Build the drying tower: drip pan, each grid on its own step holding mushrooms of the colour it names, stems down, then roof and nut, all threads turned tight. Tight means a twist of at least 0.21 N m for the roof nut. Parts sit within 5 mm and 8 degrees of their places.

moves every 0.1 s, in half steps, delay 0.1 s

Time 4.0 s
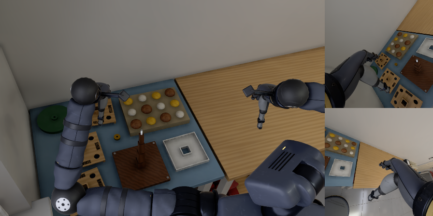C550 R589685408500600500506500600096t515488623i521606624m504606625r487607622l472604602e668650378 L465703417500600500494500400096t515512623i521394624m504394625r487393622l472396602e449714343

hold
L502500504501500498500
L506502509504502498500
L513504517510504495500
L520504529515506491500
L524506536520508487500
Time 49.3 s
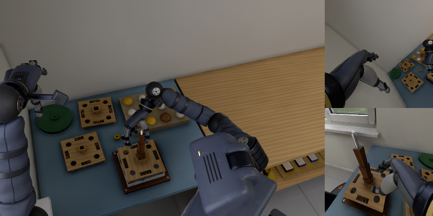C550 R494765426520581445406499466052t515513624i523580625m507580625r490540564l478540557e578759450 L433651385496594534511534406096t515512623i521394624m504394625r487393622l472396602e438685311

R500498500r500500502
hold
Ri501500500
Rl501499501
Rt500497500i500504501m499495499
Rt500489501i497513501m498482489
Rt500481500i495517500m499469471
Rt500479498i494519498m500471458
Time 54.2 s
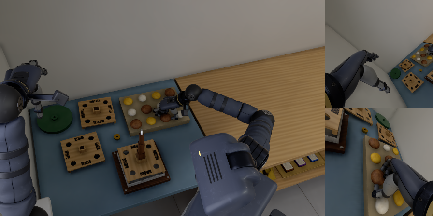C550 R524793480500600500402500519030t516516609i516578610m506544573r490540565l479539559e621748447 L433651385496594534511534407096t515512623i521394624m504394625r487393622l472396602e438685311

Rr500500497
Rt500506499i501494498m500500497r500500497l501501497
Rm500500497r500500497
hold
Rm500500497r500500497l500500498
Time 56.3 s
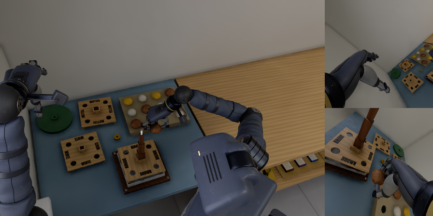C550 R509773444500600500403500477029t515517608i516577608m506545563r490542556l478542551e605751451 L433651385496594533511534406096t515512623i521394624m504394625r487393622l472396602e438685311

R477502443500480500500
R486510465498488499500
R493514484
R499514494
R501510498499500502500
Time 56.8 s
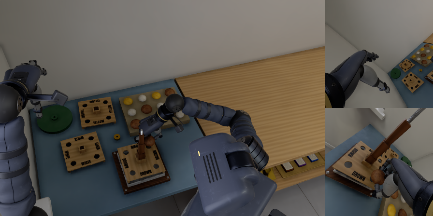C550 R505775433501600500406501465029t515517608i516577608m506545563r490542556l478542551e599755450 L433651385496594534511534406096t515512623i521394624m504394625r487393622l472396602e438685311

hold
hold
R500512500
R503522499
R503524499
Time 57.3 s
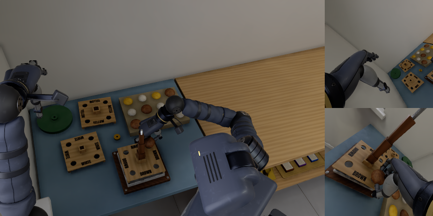C550 R505777433500600500406500465029t515517608i516577608m506545563r490542556l478542551e601756449 L433651385496594534511534406096t515512623i521394624m504394625r487393622l472396602e438685311

R500522500
R498518499
R498512499
R499506502
hold
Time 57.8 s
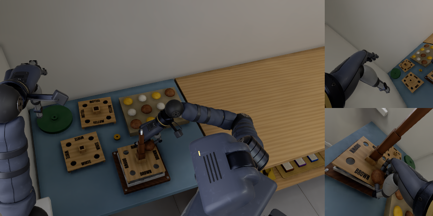C550 R505782433500600500406500465029t515517608i516577608m506545563r490542556l478542551e602757448 L433651385496594534511534406096t515512623i521394624m504394625r487393622l472396602e438685311

hold
hold
R500494500t501503500i500497499
R500490500t500501500i500499500
R500490500t500499500i500501500
R501490498t499497501i500503501
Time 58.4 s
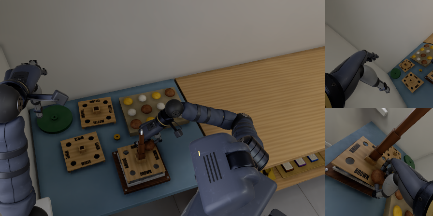C550 R505781433500600500406500465030t515516608i516578608m506545563r490542556l478542551e602757449 L433651385496594534511534406096t515512623i521394624m504394625r487393622l472396602e438685311

R501488498t498496503i499504504
R500484500t499494507i499505508m500499503r500499502l500499501
R500472500t500496505i499503505m500499507r501497503l501498505
R500460500i500501502m500498507r500499506l500499503
R498456503500498500500m500500506r500499504l501499505
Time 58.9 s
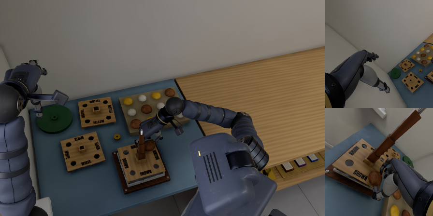C550 R505775433500600500406500465039t514510614i515584615m506544568r490540559l478540554e600755451 L433651385496594534511534406096t515512623i521394624m504394625r487393622l472396602e438685311

R495458508500492500500m500500504l501499504
R489474521500486500500m500500503r500500502
R483494534500480500500m500500502r500500502l500500502
R481512545500472500500r500500502
R477522552500468500500r500500502l500500501
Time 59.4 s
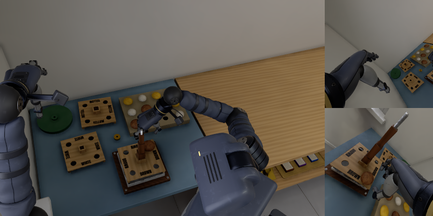C550 R502769439500600500412500453039t515510614i515584615m506544574r490540564l478540559e593753453 L433651385496594534511534406096t515512623i521394624m504394625r487393622l472396602e438685311

R476524553500468500500r500500502
R475524555500466500500
R475526555501466498500
R476526553502466501500
R476526553502466501500
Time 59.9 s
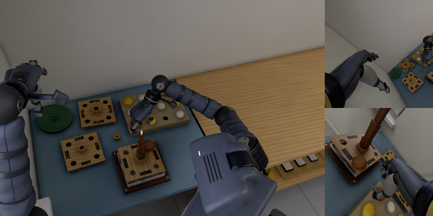C550 R496776454500600499431500428039t515510614i515584615m506544574r490540566l478539559e580752454 L433651385496594534511534406096t515512623i521394624m504394625r487393622l472396602e438685311

R476526553502468501500
R478522547502470501500
R482520541503474499500
R486514529503482499500
R492508516500490500500
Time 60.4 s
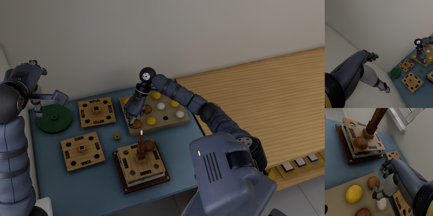C550 R490782467500600500453500412039t515510614i515584615m506544574r490540566l478539559e564747454 L433651385496594534511534406096t515512623i521394624m504394625r487393622l472396602e438685311

R497502508500496500500
hold
hold
hold
R500510500
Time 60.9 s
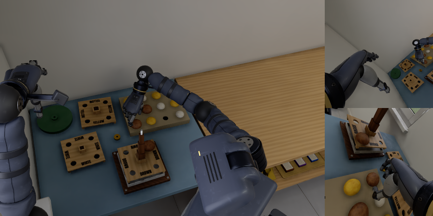C550 R489783468500600500456500410039t515510614i515584615m506544574r490540566l478539559e563746454 L433651385496594534511534406096t515512623i521394624m504394625r487393622l472396602e438685311

R500520500
R500528500
R500534500
R500532500
R501524498
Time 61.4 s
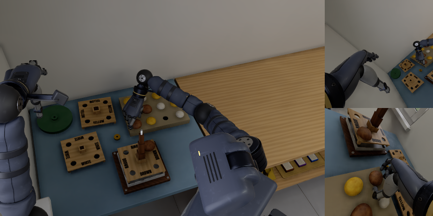C550 R489790468500600500456500410039t515510614i515584615m506544574r490540566l478539559e563749453 L433651385496594534511534406096t515512623i521394624m504394625r487393622l472396602e438685311

R500514500
R500512500t501504496i501496494
R500514500t502512493i502488493
R498516499t502512493i501488494
Rt500500501i499500501
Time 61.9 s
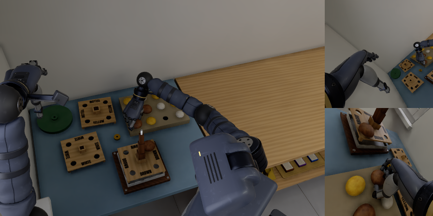C550 R489793469500600500456500410029t516517609i516577609m506544573r490540566l478539559e563749452 L433651385496594534511534406096t515512623i521394624m504394625r487393622l472396602e438685311

R501506498t499501502i500498501m500500499r500501498l501500498
R501506498t498504501i500495500m500500497r500500497
Rr500500497l501500497
Ri501495498m500500497r500500497
Rt500505499m500500497r500500497l500500498
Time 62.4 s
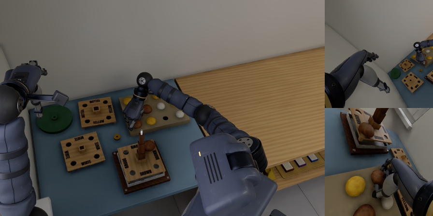C550 R489793468500600500456500410029t515516609i516576609m506544569r490540562l479540556e563750452 L433651385496594534511534406096t515512623i521394624m504394625r487393622l472396602e438685311

Rm500500497r500500497l500500498
Rm500500497r500500497l500500498
hold
R500500500i501496498m500500497r500501498l500501498
R500492500
R498474499t500507497i501494497m500501498r500501498l500501498
R499458497
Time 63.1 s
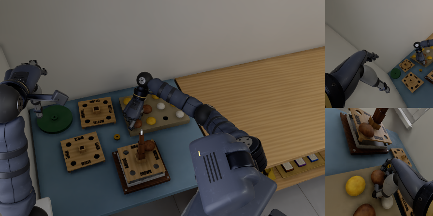C550 R489791468500600500456500410028t515517609i517576608m506544564r490541557l478541552e563749452 L433651385496594533511534406096t515512623i521394624m504394625r487393622l472396602e438685311

R500450496
R500448488500502500500r499502499l500501499
R495454471500506500500
R490464451500512500500
R488474429500518500500
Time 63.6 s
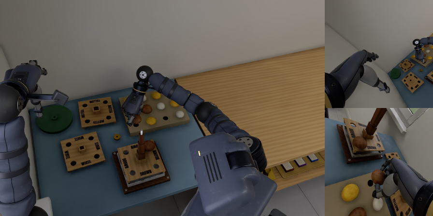C550 R488778462500600501452500412028t515517607i516576607m506545563r490543556l478542551e565748454 L433651385496594534511534406096t515512623i521394624m504394625r487393622l472396602e438685311

R487480412500520500500
R484482405498522499500
R482484404498524499500
R484486405499522502500
R485488411499520502500
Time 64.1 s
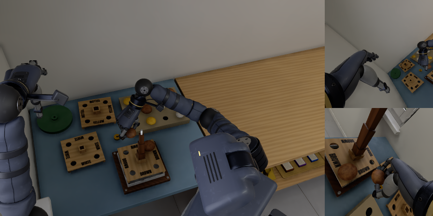C550 R483773437500600501435501424028t515517607i516576607m506545563r490543556l478542551e568755450 L433651385496594534511534406096t515512623i521394624m504394625r487393622l472396602e438685311

R489494427498518499500
R492502445498514499500
R496512469
R498516487499502502500
R499514497
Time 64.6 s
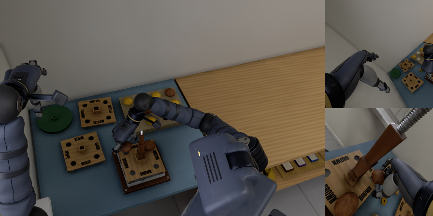C550 R481775424500600500427500431028t515517607i516576607m506545563r490543556l478542551e568759448 L433651385496594534511534406096t515512623i521394624m504394625r487393622l472396602e438685311

R500510500
hold
hold
hold
R500510500
R500520500
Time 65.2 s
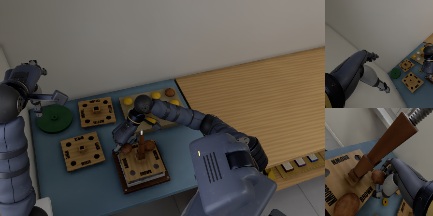C550 R481776424500600500427500431028t515517607i516576607m506545563r490543556l478542551e569760447 L433651385496594534511534406096t515512623i521394624m504394625r487393622l472396602e438685311

R501524498501500498500
R501522498
R498518499
R498512499
hold
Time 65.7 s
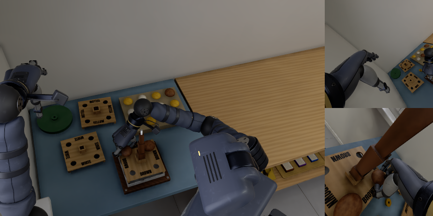C550 R481782424501600500427501431028t515517607i516576607m506545563r490543556l478542551e570761446 L433651385496594534511534406096t515512623i521394624m504394625r487393622l472396602e438685311

hold
hold
R500496500t501503500i500497499
R500492500t499500500i500499500
R500490500t500498500i500501500
R500488500t499497501i500502501
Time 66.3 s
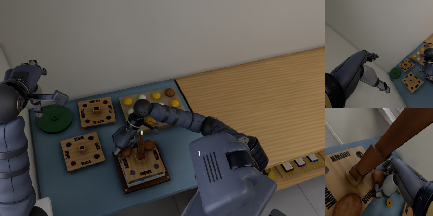C550 R481781424500600500427501431029t515517607i516577608m506545563r490543556l478542551e569761446 L433651385496594534511534406096t515512623i521394624m504394625r487393622l472396602e438685311

R500486500t499496503i499504503
R500482500t499494507i499506508m500499503r500499502l500499501
R500470500t500496505i499504506m500499506r501497503l501497503
R502456501m500500506r500498506l500499504
R507452511502504501500m500500506r500499504l501499503
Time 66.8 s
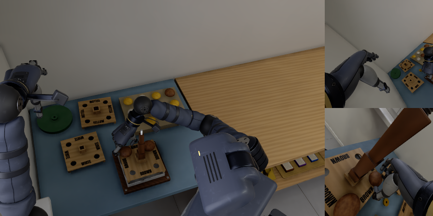C550 R481775424500600500427501431039t514510614i515583615m506544568r490540558l478540553e567758448 L433651385496594534511534406096t515512623i521394624m504394625r487393622l472396602e438685311

R514458527502510501500m500500505r500500503l500501504
R526476549503518499500r500500502l501499504
R537494570504526500500m500500502r500500502l501499504
R543508586506530501500r500500502
R546514592506532501500r500500502
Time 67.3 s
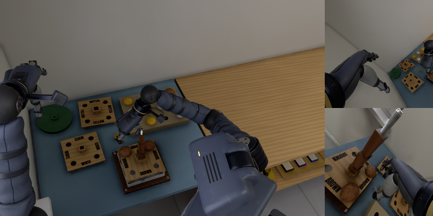C550 R487768437500600503417502444038t514510614i515583615m506544574r490540564l479539559e578755452 L433651385496594534511534406096t515512623i521394624m504394625r487393622l472396602e438685311

R547516595506534501500r500500502
R547516595507534500500
R549518596507534500500
R549518596506536501500
R547516595506534501500
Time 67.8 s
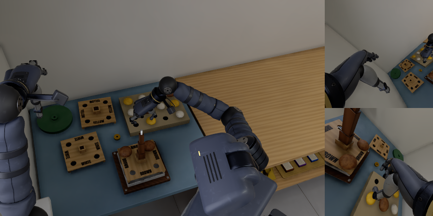C550 R501773463501600509404503474038t514510614i515583615m506544574r490540566l479539560e596751453 L433651385496594534511534406096t515512623i521394624m504394625r487393622l472396602e438685311

R547516595507534500500
R547516595507534500500
R546516597507534500500
R547516595508534503500
R547516595508534503500
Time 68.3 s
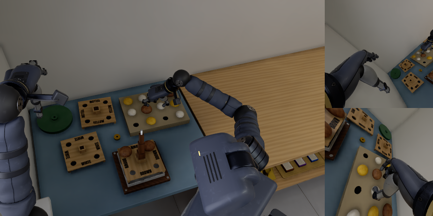C550 R514777490504599514400503507038t514510614i515583615m506544574r490540566l479539560e606748453 L433651385496594534511534406096t515512623i521394624m504394625r487393622l472396602e438685311

R547518595507534500500
R545516594507534500500
R542514585507532500500
R535512573506526501500
R525508551504518500500
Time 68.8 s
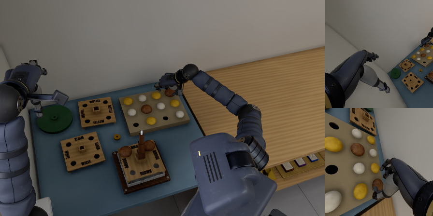C550 R526782515508598517407501537038t514510614i515583615m506544574r490540566l479539560e608747453 L433651385496594534511534406096t515512623i521394624m504394625r487393622l472396602e438685311

R514504530503512499500
R506502513
hold
hold
hold
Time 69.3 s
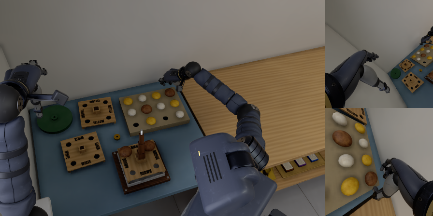C550 R529783521509598518410501544038t514510614i515583615m506544574r490540566l479539560e607747453 L433651385496594534511534406096t515512623i521394624m504394625r487393622l472396602e438685311

R500508500
R498518499
R498530499
R500534500502500501500
R500530500
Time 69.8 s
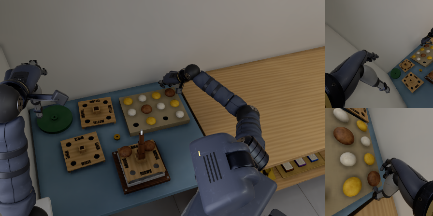C550 R529789521509598519410500544038t514510614i515583615m506544574r490540566l479539560e607749452 L433651385496594534511534406096t515512623i521394624m504394625r487393622l472396602e438685311

R501524498
R501516498
R501510498t501503496i501496494
R500514500t502512493i502488493
R500514500t503512494
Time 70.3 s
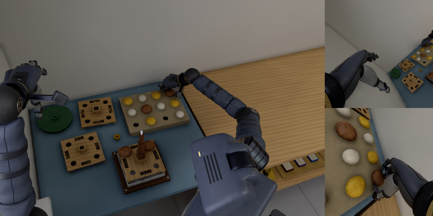C550 R529792521509598519410500544031t515514610i516578610m506544574r490540566l479539560e607750451 L433651385496594534511534407096t515512623i521394624m504394625r487393622l472396602e438685311

Rt501501501i500501501
Rt499501502i500499502m500500498r500501498l500501498
Rt499504502i500496501m500500497r500500497l501500497
R500508500m500500497r500500497l501500497
Rt500504499i501494498m500500497r500500497l501500497
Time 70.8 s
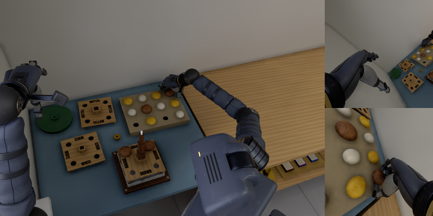C550 R529792521509598519410499544029t515516610i516577610m506544571r490540563l479539557e607750451 L433651385496594534511534407096t515512623i521394624m504394625r487393622l472396602e438685311

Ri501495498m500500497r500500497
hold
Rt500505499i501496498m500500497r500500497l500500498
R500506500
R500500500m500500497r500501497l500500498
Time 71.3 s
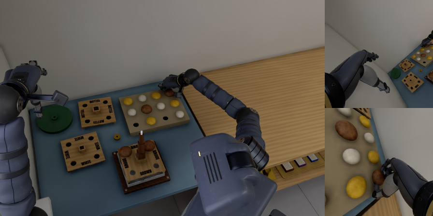C550 R529793521509598519410500544029t515516609i516576609m506544567r490540559l479539554e607750451 L433651385496594534511534407096t515512623i521394624m504394625r487393622l472396602e438685311

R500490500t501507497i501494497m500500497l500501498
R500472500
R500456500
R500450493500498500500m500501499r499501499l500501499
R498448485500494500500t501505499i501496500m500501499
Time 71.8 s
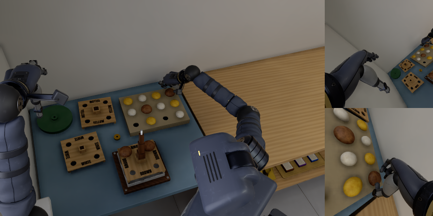C550 R529785520509598519410500543020t516522606i517571606m506544564r490541557l479541552e608747452 L433651385496594534511534406096t515512623i521394624m504394625r487393622l472396602e438685311

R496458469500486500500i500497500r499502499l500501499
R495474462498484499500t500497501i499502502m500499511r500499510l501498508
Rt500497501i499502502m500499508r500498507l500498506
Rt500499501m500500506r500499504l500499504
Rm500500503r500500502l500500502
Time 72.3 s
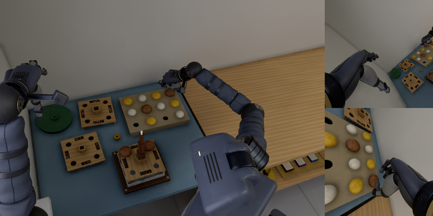C550 R528778515508598519406500535020t517522606i517571608m506544571r490540563l478539557e611745453 L433651385496594534511534406096t515512623i521394624m504394625r487393622l472396602e438685311

R501500503t499495500i499506500m500500503
R502500508500502500500t498487507i499512506
R502502515500506500500r500500502l500500501
R501512524500510500500i499506505r500500501
R503520525500510500500
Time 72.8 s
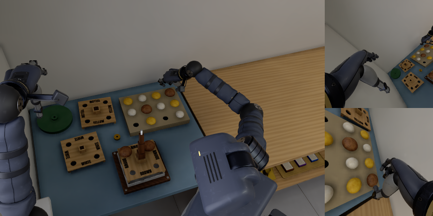C550 R529780518509598519408501539037t515511613i515583614m506544574r490540566l478539559e609746453 L433651385496594534511534406096t515512623i521394624m504394625r487393622l472396602e438685311

R502520520502508501500
R502516513502506501500
R501510503l501500500
R500502500500502500500
R500500500
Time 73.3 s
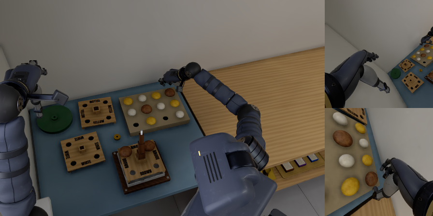C550 R529783521509598519410500544038t515510614i515583615m506544574r490540566l479539559e607747453 L433651385496594534511534406096t515512623i521394624m504394625r487393622l472396602e438685311

hold
R501502498
R501510498
R500520500
R500530500
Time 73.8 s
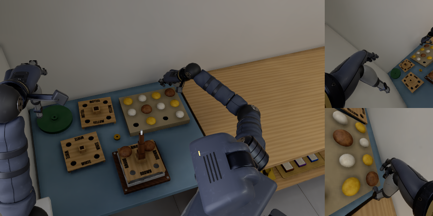C550 R529785521509598519410500544038t515510614i515583615m506544574r490540566l479539559e607748452 L433651385496594534511534406096t515512623i521394624m504394625r487393622l472396602e438685311

R501534498
R501530498
R500520500
R500514500
R501514498t501506493i501495493
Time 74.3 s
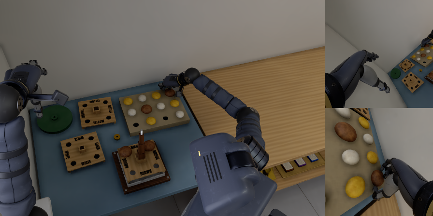C550 R529791521509598519410499544038t515510613i515583615m506544574r490540566l479539559e607750451 L433651385496594534511534407096t515512623i521394624m504394625r487393622l472396602e438685311

R500516500t502512493i502489493
R500516500t502510496i501492497
Rt500500502i500500502
Rt499503502i500498502m500500497r500500497l500500498
Rt500504501i501496501
